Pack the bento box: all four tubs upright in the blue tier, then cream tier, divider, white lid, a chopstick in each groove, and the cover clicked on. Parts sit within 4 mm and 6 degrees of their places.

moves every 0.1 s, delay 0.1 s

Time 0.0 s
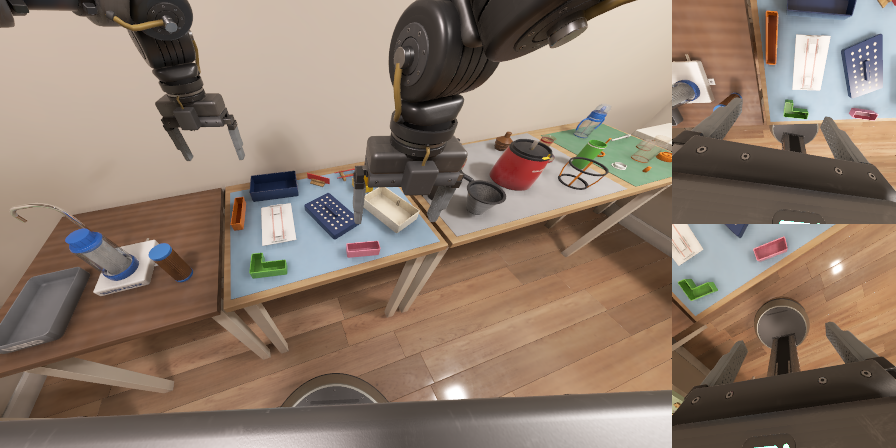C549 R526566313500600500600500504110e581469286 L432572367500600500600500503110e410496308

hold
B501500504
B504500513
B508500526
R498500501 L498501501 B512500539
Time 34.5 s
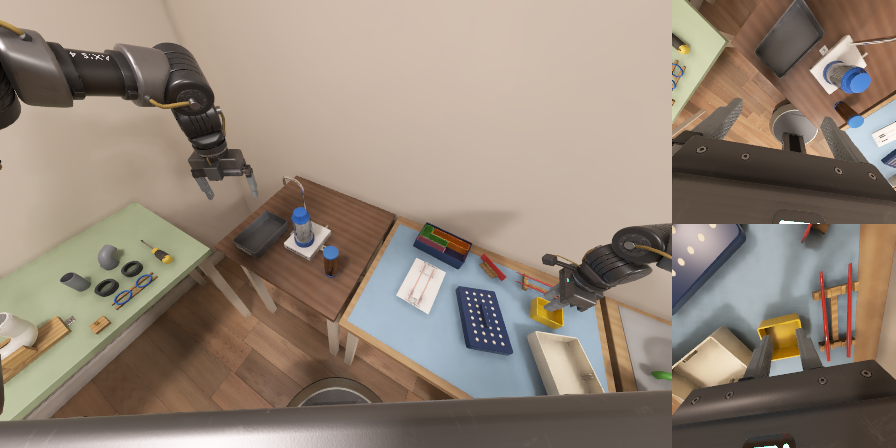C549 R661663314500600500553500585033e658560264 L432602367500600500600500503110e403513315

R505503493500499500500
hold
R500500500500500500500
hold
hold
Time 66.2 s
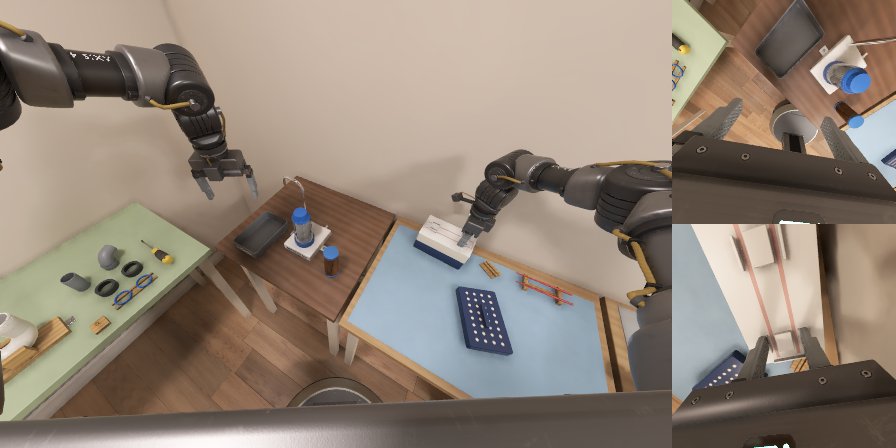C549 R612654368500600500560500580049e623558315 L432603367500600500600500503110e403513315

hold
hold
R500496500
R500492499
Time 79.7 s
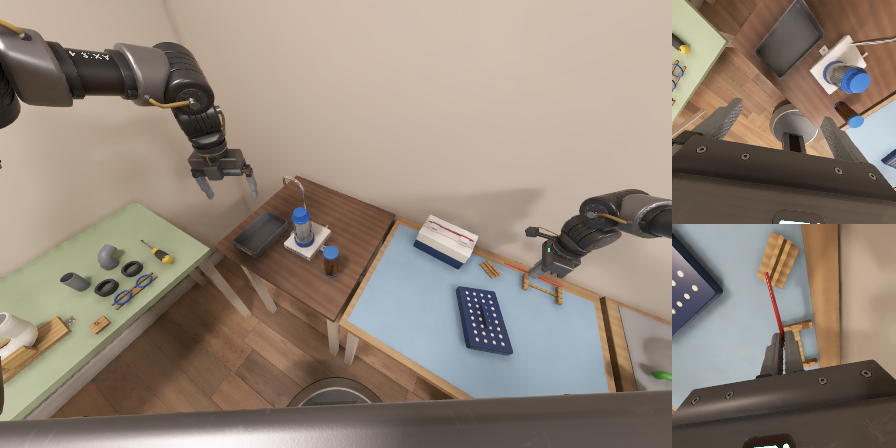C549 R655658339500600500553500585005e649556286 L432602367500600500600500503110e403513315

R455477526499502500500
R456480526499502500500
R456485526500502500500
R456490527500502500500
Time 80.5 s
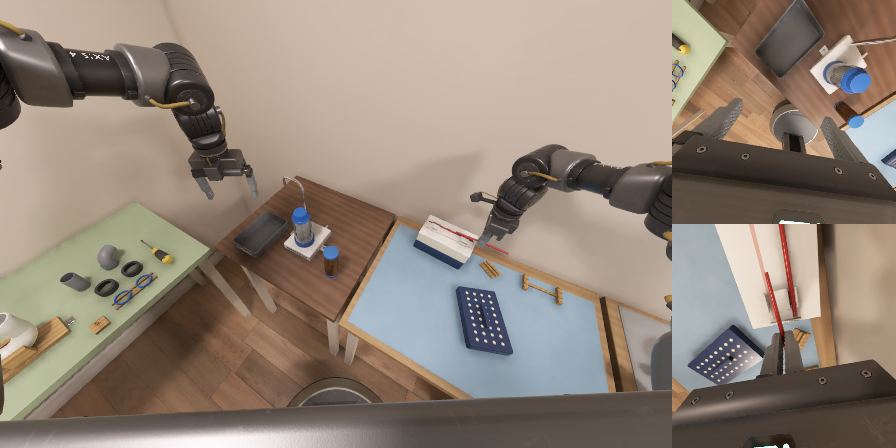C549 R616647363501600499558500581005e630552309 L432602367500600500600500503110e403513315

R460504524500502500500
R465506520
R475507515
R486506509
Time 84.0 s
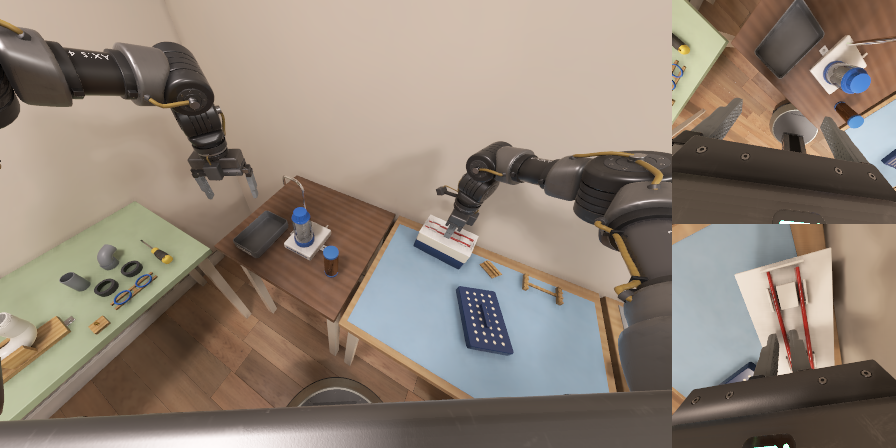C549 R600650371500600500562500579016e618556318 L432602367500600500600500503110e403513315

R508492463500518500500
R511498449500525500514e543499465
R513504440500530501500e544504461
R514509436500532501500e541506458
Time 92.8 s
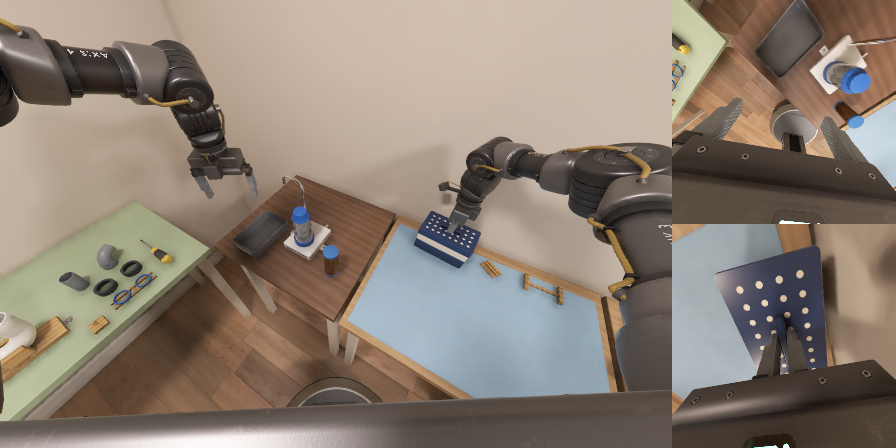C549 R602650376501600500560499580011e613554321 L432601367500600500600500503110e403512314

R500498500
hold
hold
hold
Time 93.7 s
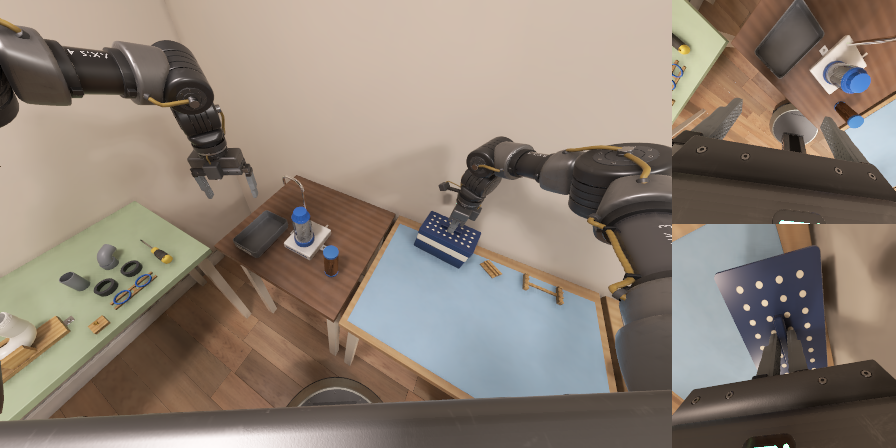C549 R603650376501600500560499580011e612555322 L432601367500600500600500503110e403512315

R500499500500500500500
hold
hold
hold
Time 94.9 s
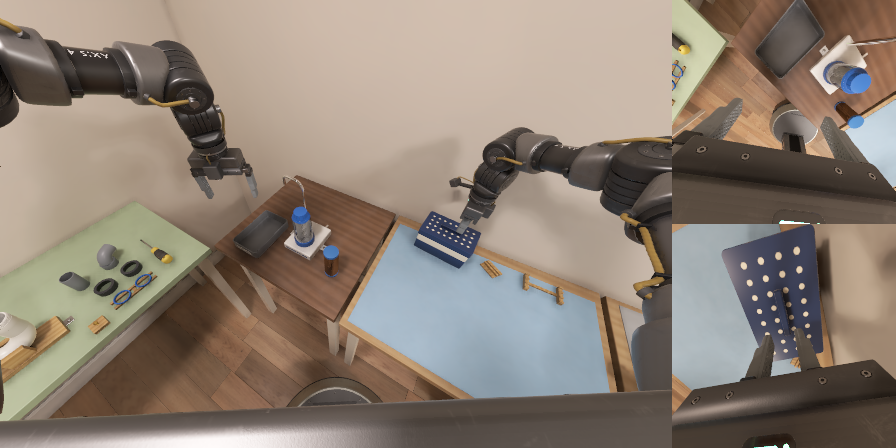C549 R611641368501600500560499580030e625548313 L432602367500600500600500503110e403513314

R539492460e539491463
R536493462499500501500
R530495467
R520494479
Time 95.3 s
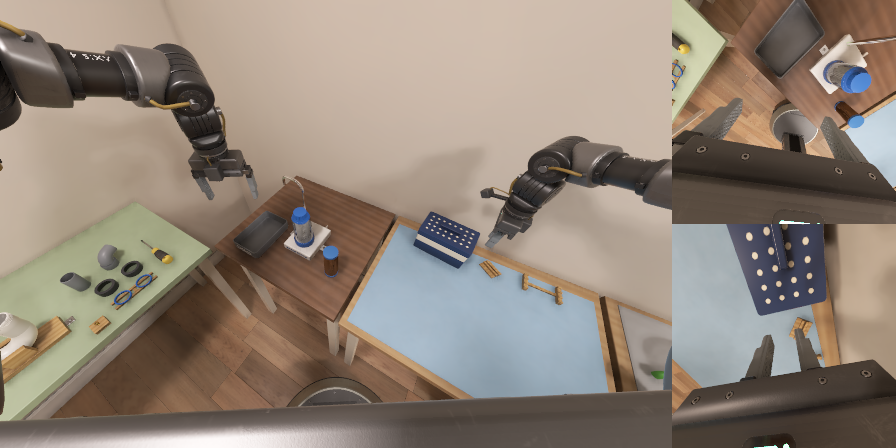C549 R625638352500600500560500580030e640546298 L432602367500600500600500503110e403513315

R511497487
R505498495
hold
hold
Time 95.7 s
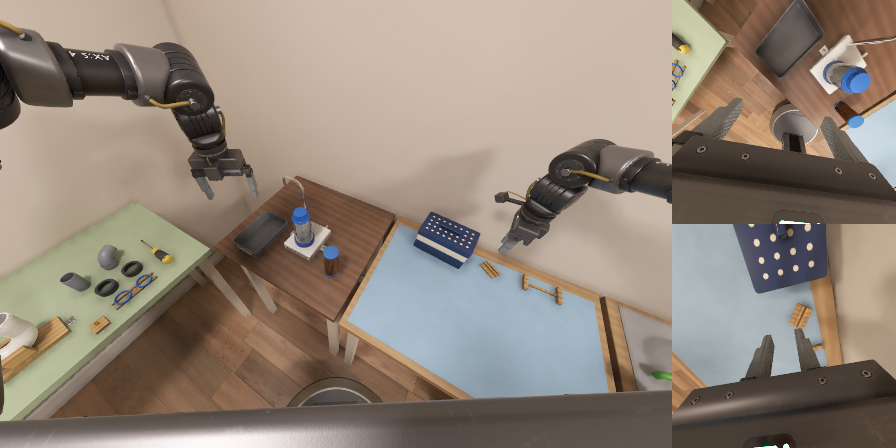C549 R629638349500600500560501580030e643545295 L432602367500600500600500503110e403513315

hold
hold
hold
hold
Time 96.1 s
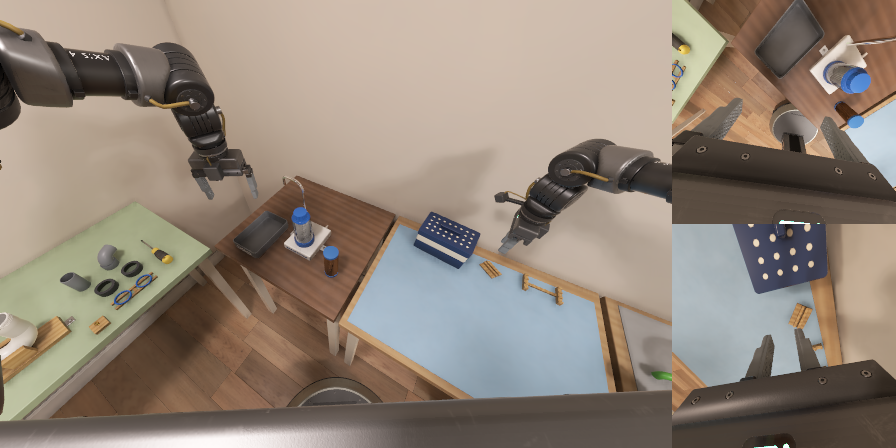C549 R628638349500600499560501580030e643545295 L432602367500600500600500503110e403513315

hold
hold
hold
hold
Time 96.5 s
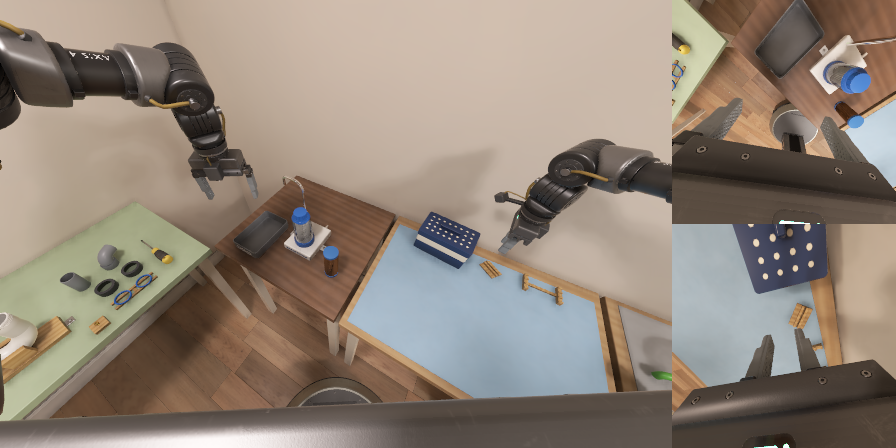C549 R628638349500600499560501580030e643545295 L432602367500600500600500503110e403513315

done
